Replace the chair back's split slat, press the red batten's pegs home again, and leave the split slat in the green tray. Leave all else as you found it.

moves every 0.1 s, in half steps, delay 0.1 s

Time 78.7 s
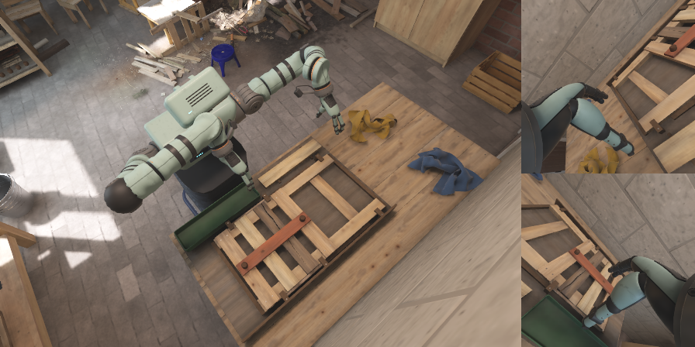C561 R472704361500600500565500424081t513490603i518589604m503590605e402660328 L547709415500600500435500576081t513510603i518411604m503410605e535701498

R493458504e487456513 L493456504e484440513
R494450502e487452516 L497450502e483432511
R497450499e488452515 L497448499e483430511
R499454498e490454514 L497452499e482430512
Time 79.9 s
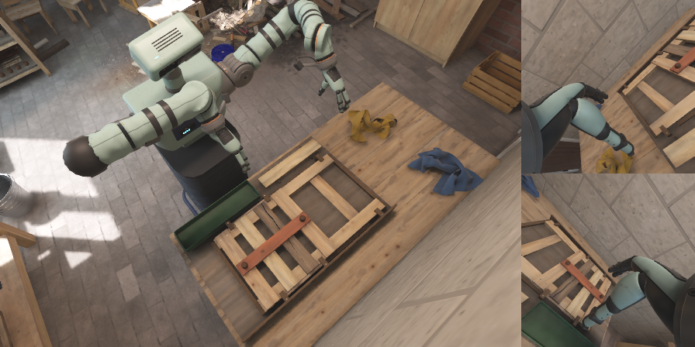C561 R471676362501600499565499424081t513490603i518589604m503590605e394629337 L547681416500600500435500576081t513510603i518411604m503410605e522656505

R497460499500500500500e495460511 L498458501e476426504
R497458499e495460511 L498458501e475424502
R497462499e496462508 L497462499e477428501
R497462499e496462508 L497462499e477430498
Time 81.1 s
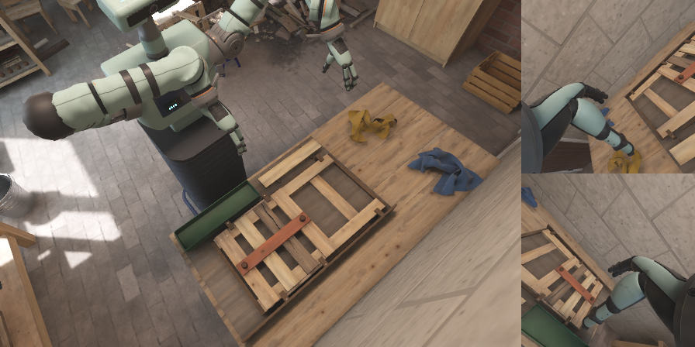C561 R472652361499600500565500424081t513490603i518589604m503590605e391603343 L547657415500600500435500576081t513510603i518411604m503410605e509612504

Re501490502 Le497482495
hold
R497496499
hold
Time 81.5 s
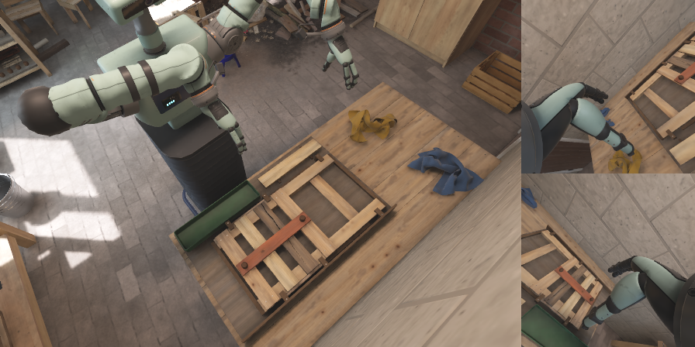C561 R472652361499600500565500424081t513490603i518589604m503590605e391601343 L547657415500600500435500576081t513510603i518411604m503410605e509610503

hold
hold
hold
Ri501500500m501500500
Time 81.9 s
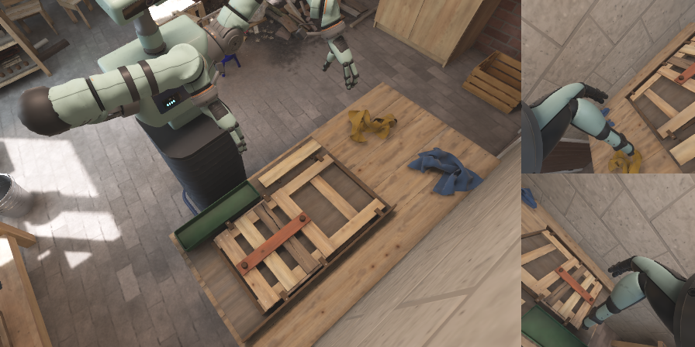C561 R472652361500600500565500424081t513490603i518589604m503590605e391601343 L547657415500600500435500576081t513510603i518411604m503410605e509610503

Ri502500500
Rm502500500
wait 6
Li501500500m501500500
Li502500500
Lm502500500
hold
hold
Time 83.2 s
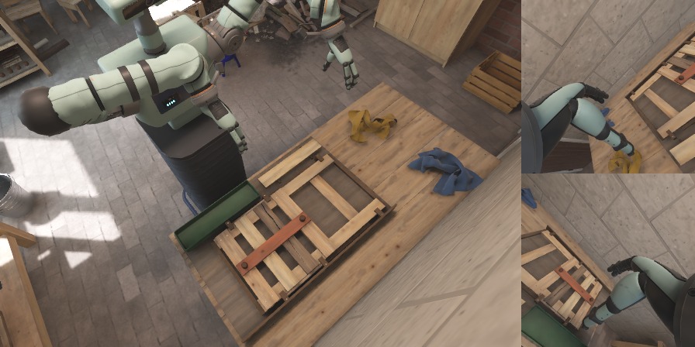C561 R472652361500600500565500424081t513490603i520589604m506590605e391601343 L547657415500600500435500576081t513510603i520411604m506410605e509610503

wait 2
R496498501502500499500
R498500504506500498500
R505506511514502496500e504508495
R513514523526506492500e506512491 L497496499
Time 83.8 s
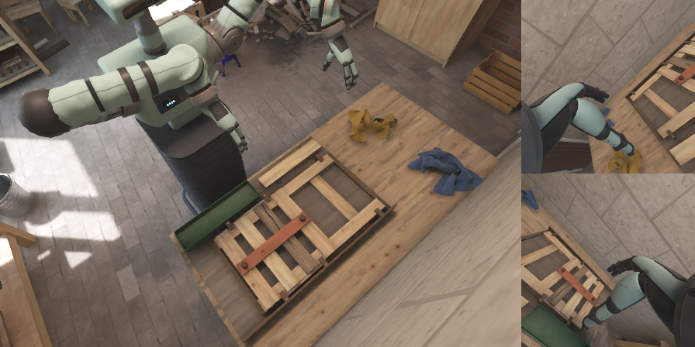C561 R473653362501600505564503423081t513490603i520589604m506590605e391602342 L547657415500600500435500576081t513510603i520411604m506410605e509610503

R519520535543510488500e509524482
R527522547559516484500e509534474
R533520557577524482500e512544471
R541508564594532483500e511554466
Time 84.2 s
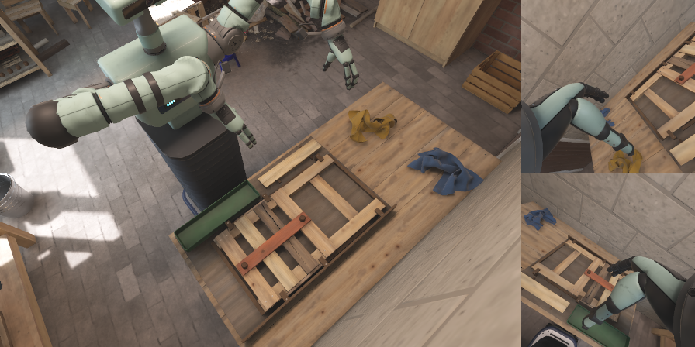C561 R480658374515588546556531423081t513490603i520589604m506590605e393609337 L548657415500600500435500576081t513510603i520411604m506410605e509610503

R547490563610542484500e509562463
R554468553626554490500e508570461
R561446527642564496500e505580461
R566432487654570503500e500590461
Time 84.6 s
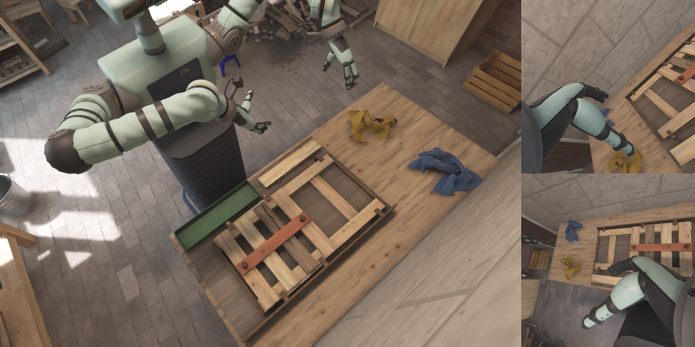C561 R494650386549517586535586463081t513490603i520589604m506590605e395623329 L548657415500600500435500576081t513510603i520411604m506410605e509610503

R567430438668576510500e494600463
R564444383677578516500e491602468
R554476332685580521500
R532522293689580520500
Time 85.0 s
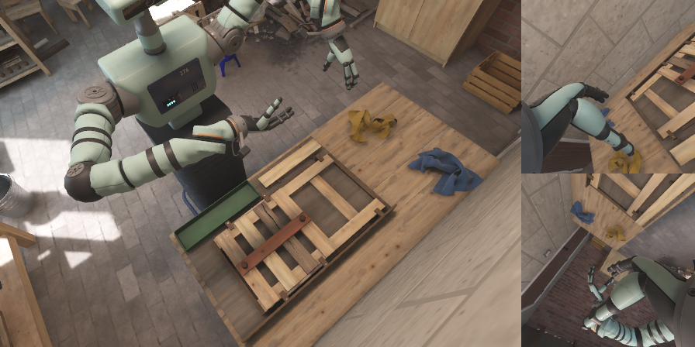C561 R510636360587451510532570564081t513490603i520589604m506590605e393644323 L548657415500600500435500576081t513510603i520411604m506410605e509610503

R506576275689580516500e474610486
R477626279684582512500e472604494
R452662306673584507500e475596502
R434684347659584504500e481588508
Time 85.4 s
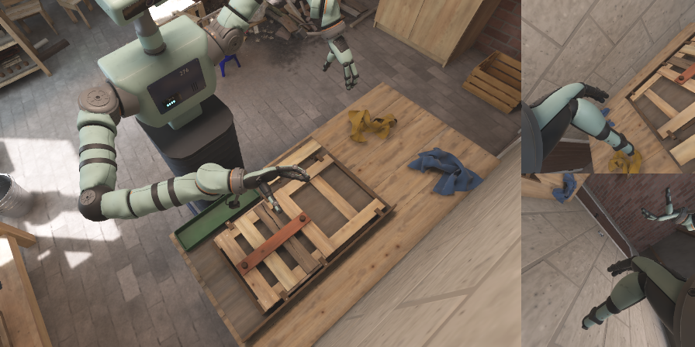C561 R506664309564517425576469558081t513490603i520589604m506590605e388666321 L547657415500600500435500576081t513510603i520411604m506410605e509610503

R424690397640582505500e487580513
R417686437625578508500e488570515
R416670472608572510500e489560517
R417650495590566512500e491554518
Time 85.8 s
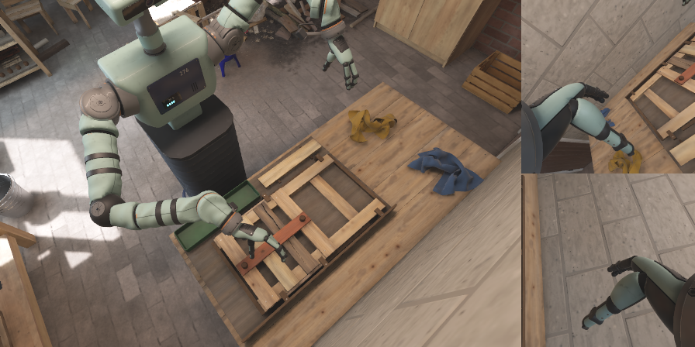C561 R488707294521585452585460467081t513490603i520589604m506590605e384682324 L547657415500600500435500576081t513510603i520411604m506410605e509610503

R424624512574558513500e492544517
R434598520559548513500
R450572522544536512500
R465546516530524509500
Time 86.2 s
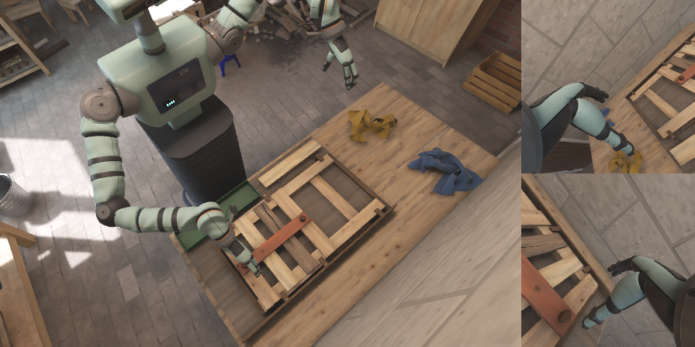C561 R473731299503600493567493426081t513490603i520589604m506590605e382690327 L547657415500600500435500576081t513510603i520411604m506410605e509610503

R481522511516514506500
R490506507
hold
hold
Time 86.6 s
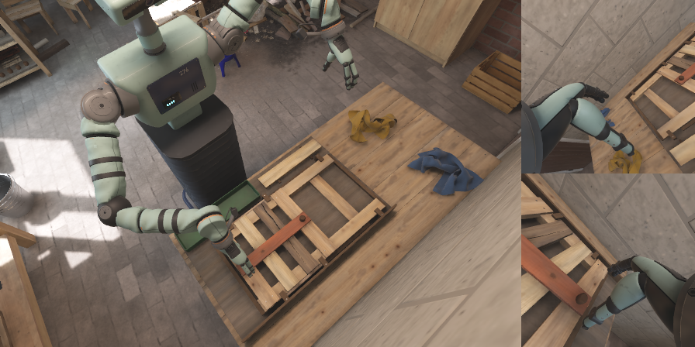C561 R471734301500600500562500422081t513490603i520589604m506590605e382691328 L547657415500600500435500576081t513510603i520411604m506410605e509610503

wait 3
R498496501
R497494502
hold
R497496499502500499500
hold
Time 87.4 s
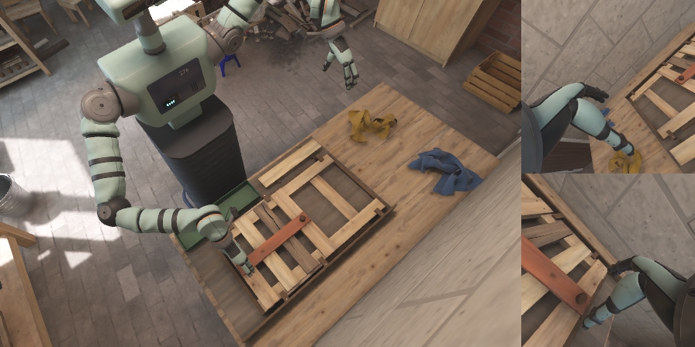C561 R471734301500600500562500422081t513490603i520589604m506590605e381691328 L547657415500600500435500576081t513510603i520411604m506410605e509610503

hold
L501502509502502499500
L513512523503502498500
L530520538503498498500
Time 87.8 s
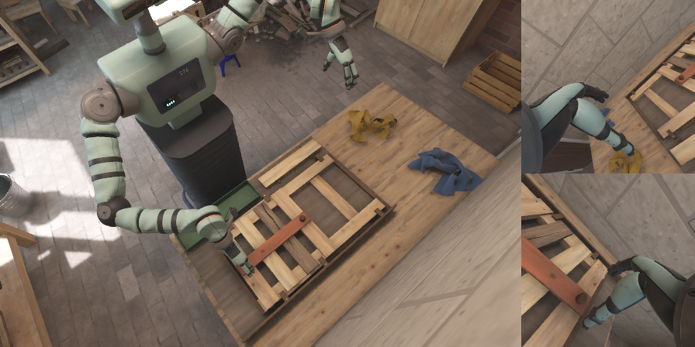C561 R471734300500600500562500422081t513490603i520589604m506590605e381691328 L548658416500600501436499577081t513510603i520411604m506410605e510612505

L547524545500494500500
L558532548495488503500
L564550549490484507500
R498498501 L563572544489482509500
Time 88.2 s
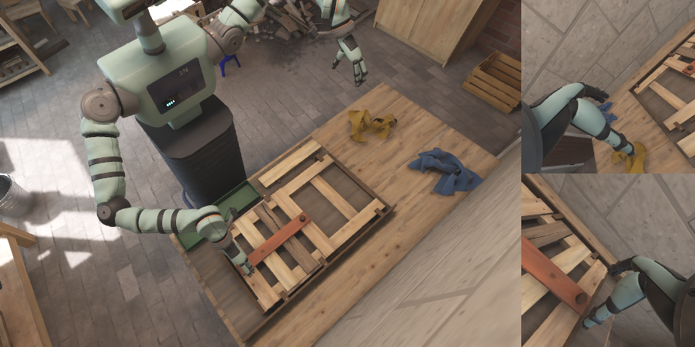C561 R471734301500600500562500422081t513490603i520589604m506590605e381691328 L560665426498600499431500572081t513510603i520411604m506410605e516626512

L556598530493484512500
L541624507496490512500
L518642473498496516500
L500650440501500516500
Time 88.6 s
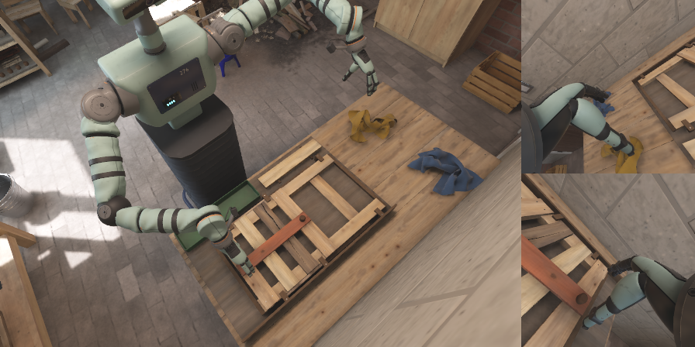C561 R471734301500600500562500422081t513490603i520589604m506590605e381691328 L571690429488599493425496566081t513510603i520411604m506410605e525652512

L487640405501500512500
L474624378501496509500
L454608355503498505500
L434590340503504501500e505596360
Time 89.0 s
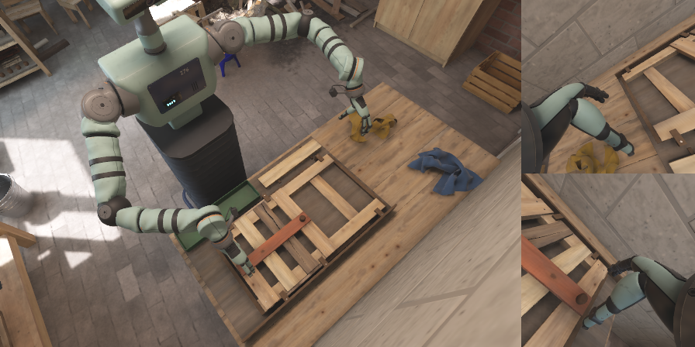C561 R471734301500600500562500422081t513490603i520589604m506590605e381691328 L567720407478597494425487565081t513510603i520411604m506410605e532678490

L413568334503508493500
L398546337504510488500
L392526349502512484500
L393510365501514483500
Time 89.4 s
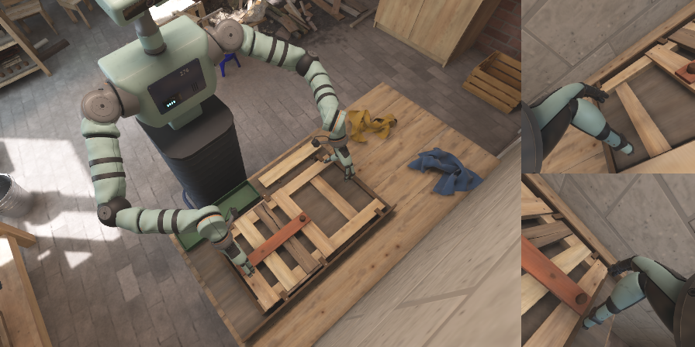C561 R471734300500600500562500422081t513490603i520589604m506590605e381691328 L548735371482598500429487570081t513510603i520411604m506410605e528691458

L397498386499514481500
L410490409498512482500e462500410
L427488431497510485500e469494432
L447490453497508488500
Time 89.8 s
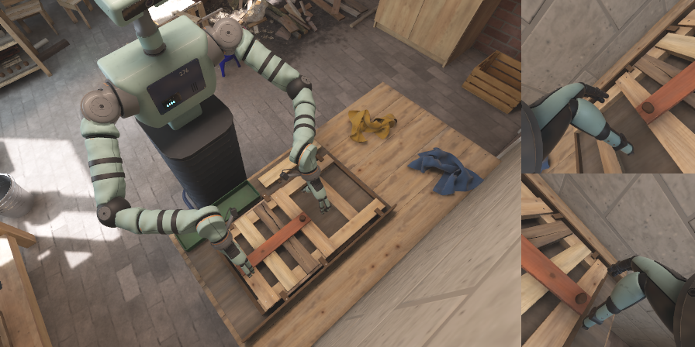C561 R470734300500600500562500422081t513490603i520589604m506590605e381691328 L528735347496600501436496576081t513510603i520411604m506410605e520692438

L470492477
hold
hold
hold
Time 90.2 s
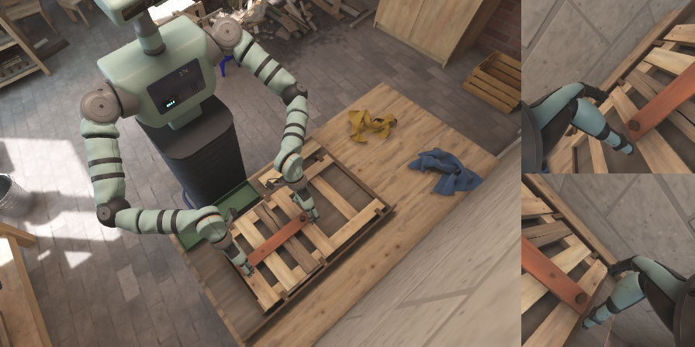C561 R470734300500600500562500422081t513490603i520589604m506590605e381691328 L522735342500600500437500578081t513510603i520411604m506410605e518692435

L499498503
hold
hold
L499494503
L498494504
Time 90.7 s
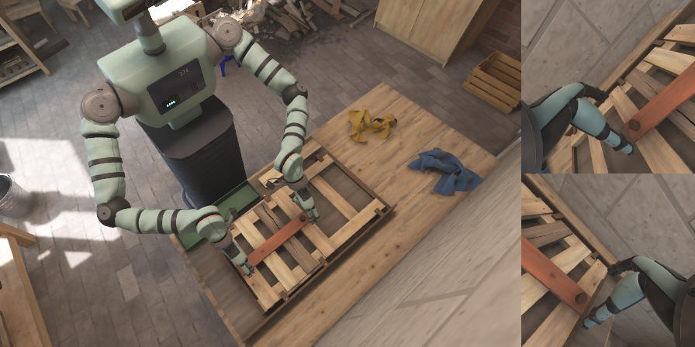C561 R470734300500600500562500422081t513490603i520589604m506590605e381691328 L522735342499600500437500578081t513510603i520411604m506410605e518692435

L498494504
hold
hold
hold
R499520503t500504501i500494501m500495500 L499520503499500498500t500496501i500506501m500505500
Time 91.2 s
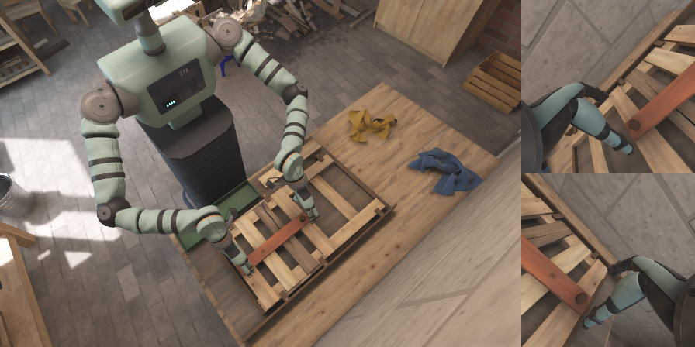C561 R470734300500600500562500422081t513490603i520589604m506590605e381691328 L522734342499600500437500578081t513510603i520411604m506410605e518692435

R499540503 L499540503
R498544501t500504501m500495500 L498544501t500496501m500505500
R498538501t500506501i500498500m500499500 L498540501502500499500t500495501i500502500m500501500
R498522501499500498500t500511502i500496501m500497501 L499522503t500489502i500504501m500503501
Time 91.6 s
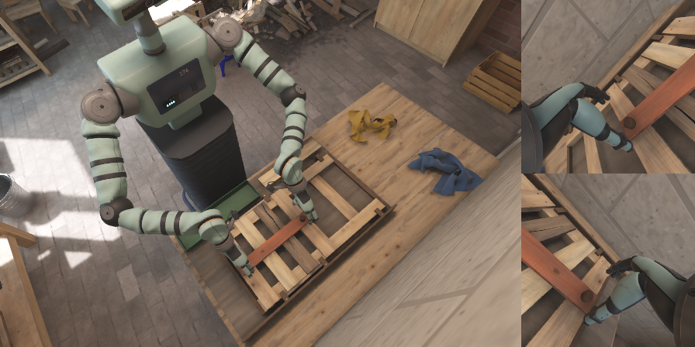C561 R470743300500600501562501422077t513494604i520583605m505584605e382695330 L522743342500600500437500578077t513506604i520417605m506416605e516696435

Rt500501500i501500500m500499500 L499502503499500498500t500499500i501500500m500501500
Ri500501500m500499500 L499496503i500499500
hold
hold
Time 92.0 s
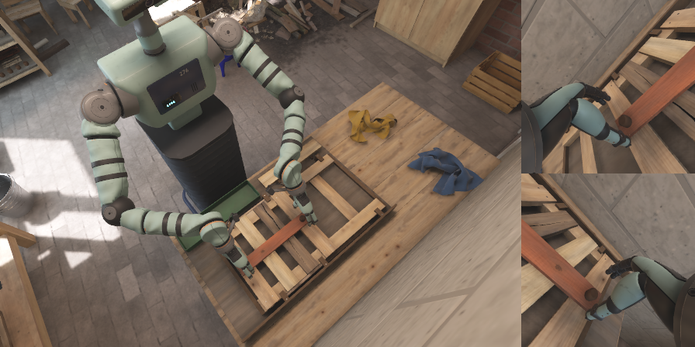C561 R470745300501600500562500422073t513497605i520582606m505583606e381696330 L522745342501600500437501578073t513503605i520418606m505417605e515696435

hold
R499504503t500505500i500495500m500495500 L498504501t500495500i500505500m500506500
R498510504t500511500i500489500m500489500 L498510501t500489500i500511500m500511500
R498512504t500511500i500489500m500489500 L499512503499502503500t500489500i500511500m500512500
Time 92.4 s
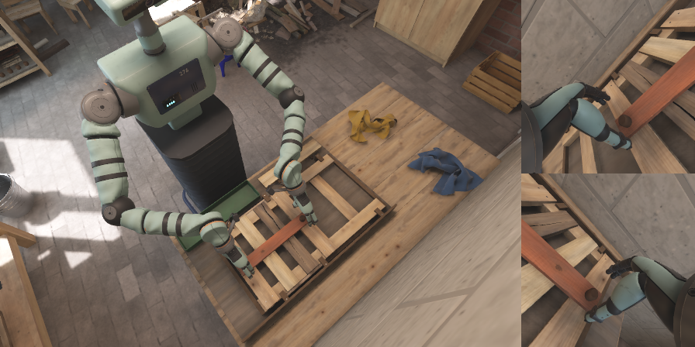C561 R471746300501600500562500422068t513499605i520579606m505580606e381696331 L522746342501600500437500578069t513501605i520421606m505420605e515697435

R499512503t500510500i500490500m500488500 L498512504t500490500i500510500m500512500
R499512503499500503500t500510500i500489500m500488500 L499512503t500490500i500511500m500512500
R499510503t500510500i500489500m500489500 L498512501t500490500i500511500m500511500
R498508501500500500500t500509500i500495500m500494500 L498510501t500491500i500505500m500505500
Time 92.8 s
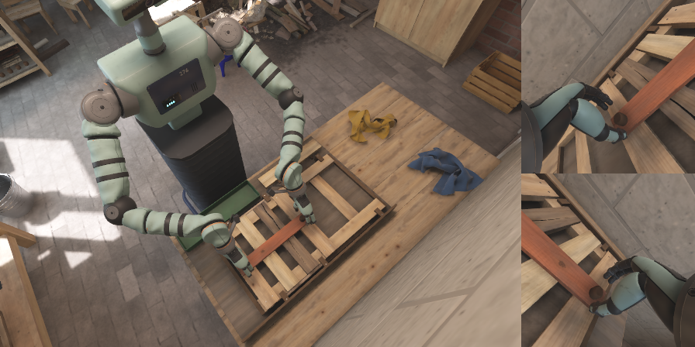C561 R470749301499600500562500422041t513512605i520565606m505565606e382698331 L522749342500600500438500578041t513488605i520435606m505435605e514698435

R498506501t500503500i500496500m500496500 L499506503t500497500i500504500m500503500
R499506503m500499500 L499506503i500501500m500501500
R499506503t500504499i500496499m500496499 L498506501t500495499i500505499m500504499
R499506503t500502500i500499500m500499500 L498506501t500498500i500501500m500501500
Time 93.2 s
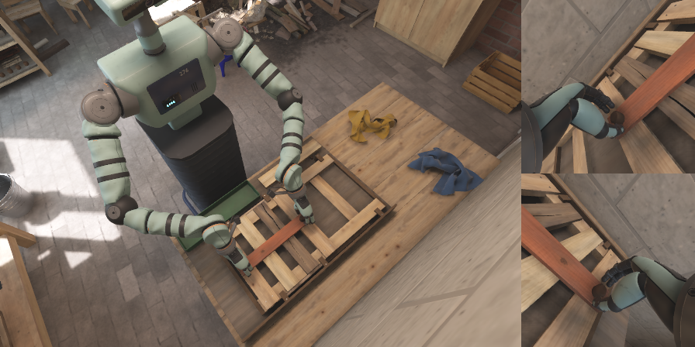C561 R470752301500600500562500422030t513517605i520560606m505560606e383698332 L522752342500600500438500579031t513483605i520440606m505440605e513699435

R499504503 L499504503
R498504501m500501500 L499504503
R498504501m500501500 L499504503
R499504503 L499504503
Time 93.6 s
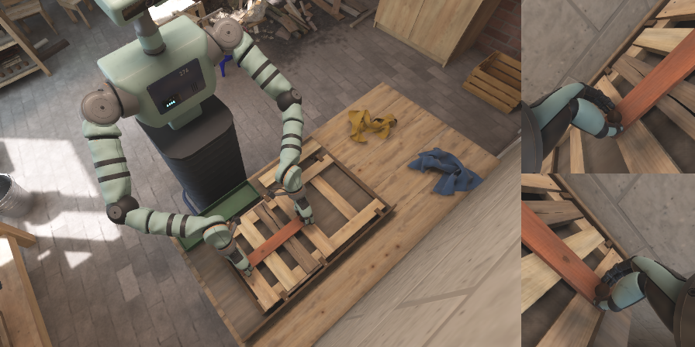C561 R470754301500600500562500422028t513519605i520559606m505559605e383699332 L522754342500600500438500579028t513481605i520441606m505441605e513699435

R498504504 L498504501
Ri501501500
R498504501
Lm500499500
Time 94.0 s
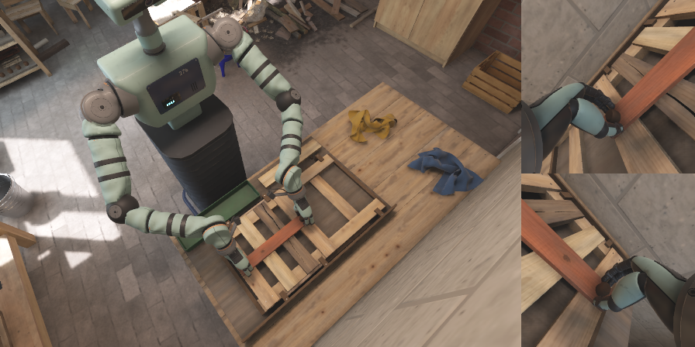C561 R470754301500600500562500422028t513519605i520560605m505559605e383699333 L522754342500600499438500578028t513481605i520441606m505441605e513699434

Li501499500
Rt500504500i500497500m500497500 Lt500496500i501503500m500503500
R499500503t500506500i500495500m500495500 L498498501t500494500i500505500m500505500
R499498503t500506500i500495500 L498494501t500494500i500505500
Rt500501499i500494500m500495500 Lt500499499i500506500m500505500
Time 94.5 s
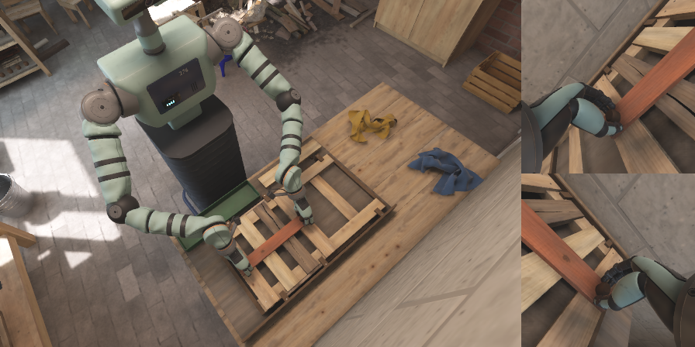C561 R470754301500600500562500422022t513521605i520557606m505555605e383699333 L522754342500600500438500578020t513478605i520445606m505445605e513699434

R498498501i500494500m500495500 Li500506500m500505500
Ri500494500m500501500 Li500506500m500501500
R498498504i500493500m500501500 L498496504t500493499i499503499m500502499
Rt500505499i499496498m500496498 Lt502480494i498508496m499507496
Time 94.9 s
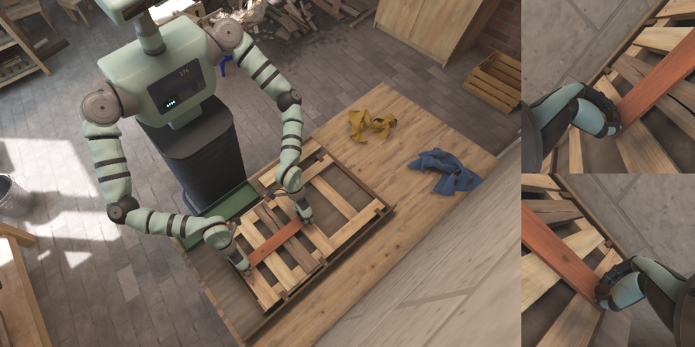C561 R471753300500600500562500422019t513522604i521552606m505554606e383699332 L522754342500600500438500578018t513478604i520448606m505447605e513699435

Rt501517495i498491496m499490496 Lt503471489i497513494m499513494
Rt503527490i497485494m499485494 Lt502478492i498512495m500511495
Rt503528488i497484493m499485493 Lt502481493i499511496m500510496
Rt504528488i497484493
Ri497484493
Rm500485493
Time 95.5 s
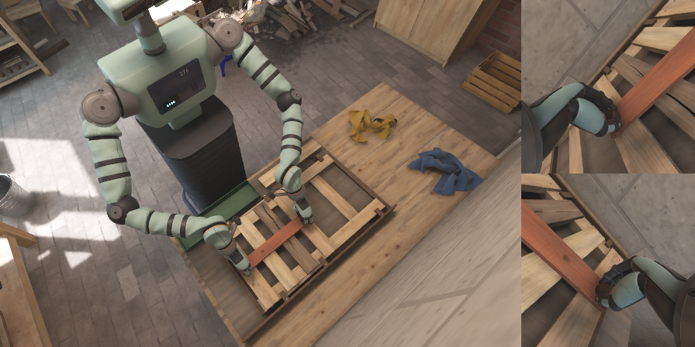C561 R470754300500600500562500422013t512526604i522551605m505551605e383699333 L522754342500600500438500578014t513474604i521449605m505447605e513699435

L499494503
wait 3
L499496503
hold
hold
L498498504
Lt500481493
L499498503
Lt501478492i497512496m500511495
hold
Lt501478491
Li497512495
L498500504t501475489i497513494m499512494
L499502503t501474488i497514494m499513493
Lt502473488i498515494m499514493
hold
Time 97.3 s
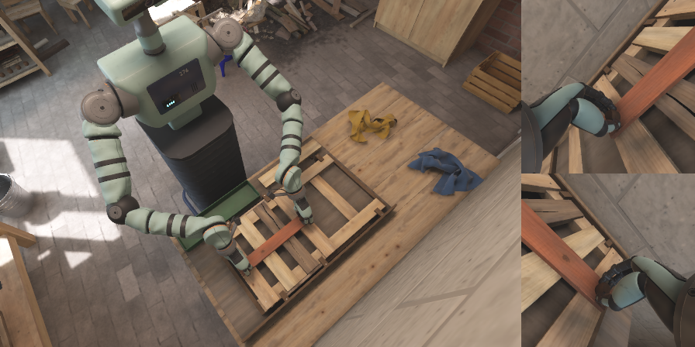C561 R470754300500600500562500422013t513526604i522551605m505552605e383699333 L522754342500600500438500578014t513474604i520448605m505447605e513699435

hold
R499494503 L499494503
R499492503 L498488504
R499488503 L499484503
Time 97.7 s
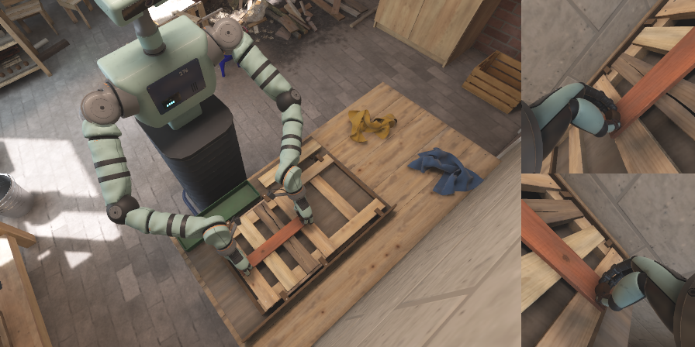C561 R470754300500600500562500422013t513525604i522551605m505551605e383699332 L522754342500600500438500578013t513474604i521449605m505447605e513699435

R498486504 L499482503
R498484504 L498480504
R498482504 L498480504e507488496
R499480506 L498480504
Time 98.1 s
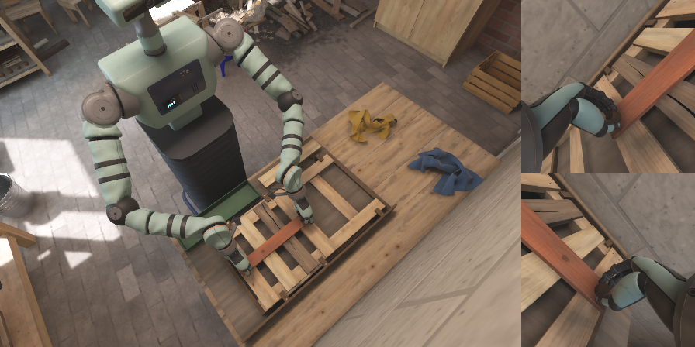C561 R470753300499600500562501422013t513525604i522551605m505551605e382699332 L522753342499600500438500578013t512474604i521450605m506447605e514699435

R499480506 L498480504
L498478504
R498480504
Lt504472487i496513495
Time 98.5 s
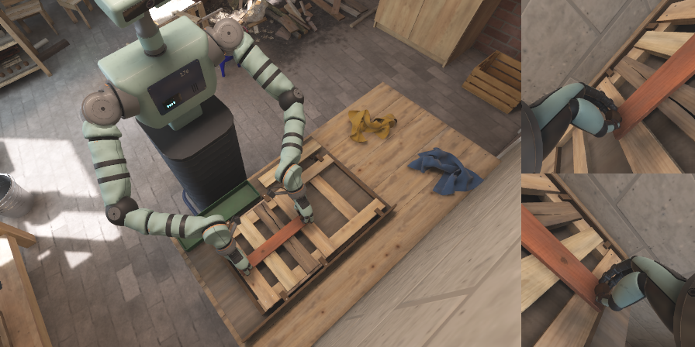C561 R470751300500600500562500422013t513525604i522551605m505551605e382698332 L522750342500600500438500579013t511474604i521450605m506447605e515697435

hold
Rt504526489i495485494 Lt505474489i497512496m499513494
Rt504523491i495486495m500487494 L499498503t505477491i498511496m499511495
R499496503t504521492i496487495m500488494 L499496503t504479492i498510496
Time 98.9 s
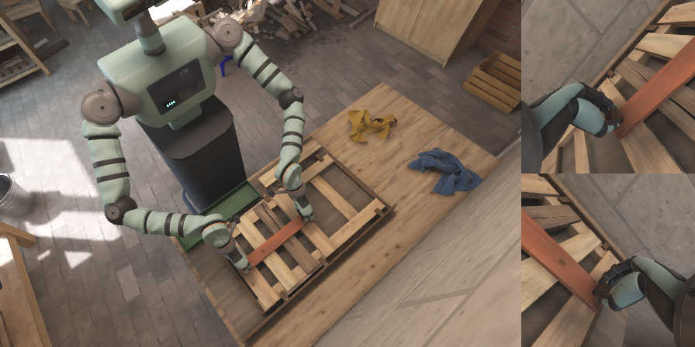C561 R470750300500600500562500422013t513525604i521551605m505551605e382698331 L522749342500600500438500578013t511474604i520449605m505447605e515697435

R498494504t503520493i497488496m500489495 L499494503t503481493
Rt502519494i498488496m499490495 Lt503482494i498509497m500510496
R499492503t502518494 L499492503t503483494m500509496
R499490503t502517494 L499490506i498508497
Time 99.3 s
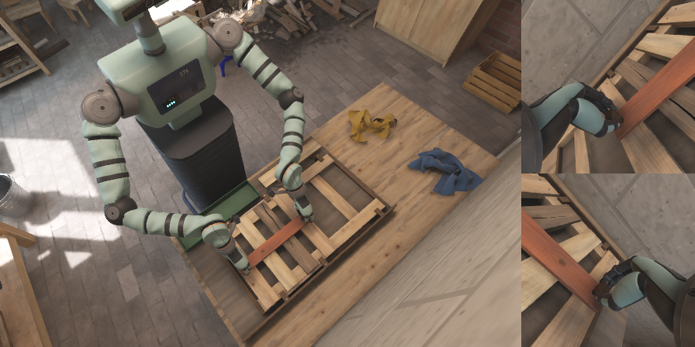C561 R470749301500600500562500422014t514525604i520552606m505551605e382698331 L522749342500600500438500579014t512474604i520449605m505447605e515697435

R499490503t501517494i498489496 L498492504t503483494
R499492503m501491496 L499494503
Lt502484495
Lm500508497
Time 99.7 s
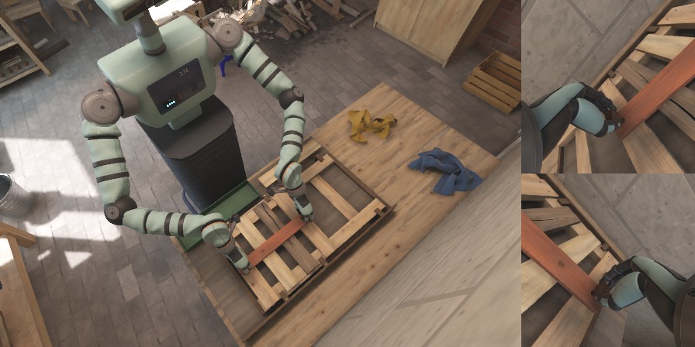C561 R471748301500600500562500422014t514525604i521552606m505551605e382697331 L522748342500600500438500579014t513474604i520448605m505447605e515697435

hold
hold
R494496506t500515495i497491497m499492496 L496496505t502485495i499507498
R492496510m499493496 L492496510t502486496m500507497
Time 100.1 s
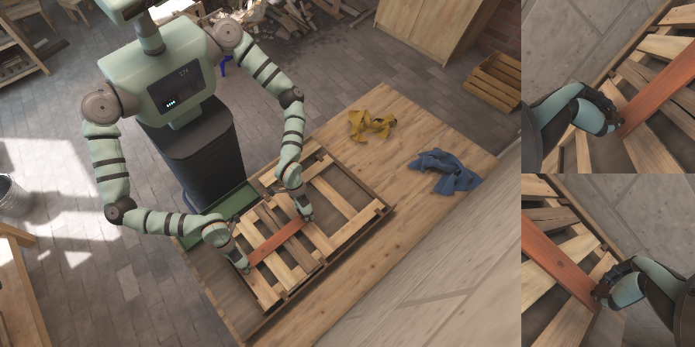C561 R470748301500600500562500422014t514524604i521552606m506551605e382698331 L522748342500600500438500579014t512475604i520448605m505447605e515697435

R492500510t500514496 L492500510
R494504509i499492498m500493497 L496504508t501487496i499507498
R497504507t500513496 L497506507
R498510504t500510497i499494498m500495498 L498512504t501490497i499505498m500505498
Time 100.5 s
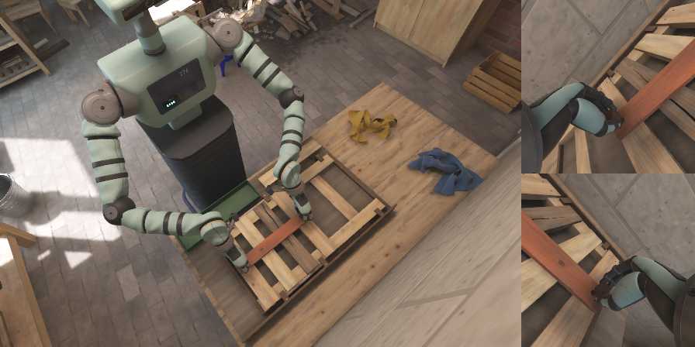C561 R469749302500600500562500422015t513524604i520552606m505551605e381698332 L521749344500600500438500578014t512475604i520448605m505447605e515698437

R498510501t500503499i499498499m500498499 Lt500497499i499502499m500502499
Rt500499500i499501500m500501500 L498502504t500501500i500499500m500499500
Rt500499500i499502500 L498502501t500501500i500498500m500499500
R498502501t500498500i499502500m500502500 Lt500502500i500498500m500498500
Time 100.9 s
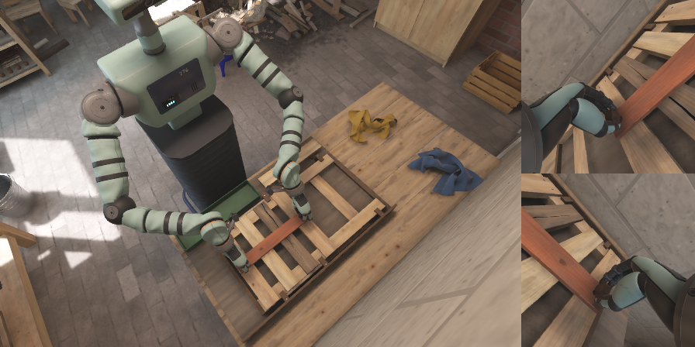C561 R469751302500600500562500422017t513522604i520553606m505552605e381699332 L521751344500600500438500578017t512476604i520447605m505446605e515699436

Rt500498500i500502500m500503500 Lt500502500i500497500m500498500
Rt500495500i500507500m500507500 Lt500505500i500493500m500494500
Rt500490500i500512499m500512500 Lt501510500i500488500m500489500
Rt500486500i500515499m500516500 Lt501515500i500485500m500485500
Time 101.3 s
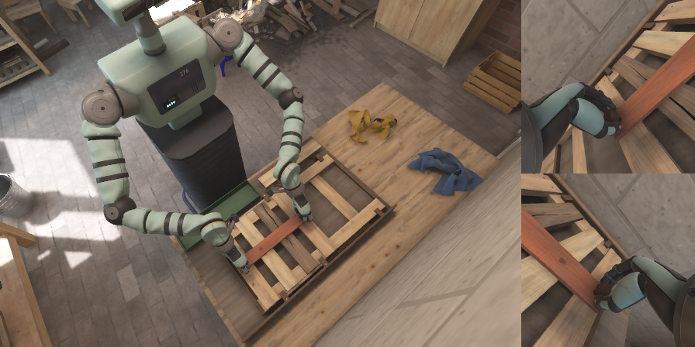C561 R469751302500600500562500422026t513519604i520558606m505557605e380699332 L521751344500600500438500579026t512480604i520442605m505441605e515699436

Ri500512499m500514500 Li500488500
Ri500507500 Lt500508500m501493500
hold
hold
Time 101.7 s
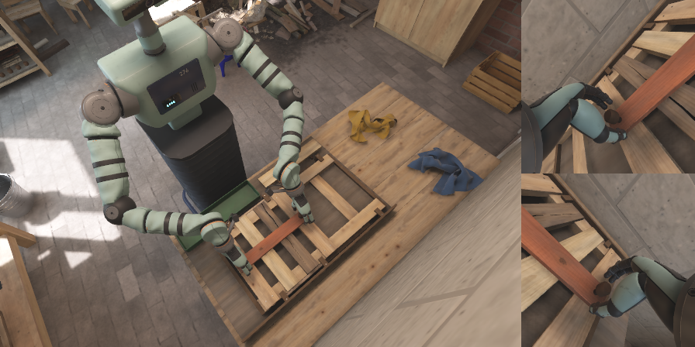C561 R469751302500600500562500422053t513507604i520572605m505572605e381699332 L521751344500600500438500578052t513493604i520428605m505428605e515699436

hold
hold
hold
R499498503
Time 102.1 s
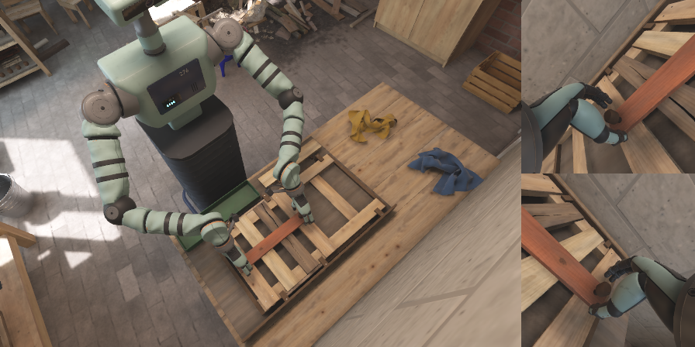C561 R469751302500600500562500422054t513506604i520572605m505573605e381699332 L521751344500600500438500579054t513494604i520428605m506428605e515699436

R499496503 L499496503
hold
R500498500
R500502500 L498500501
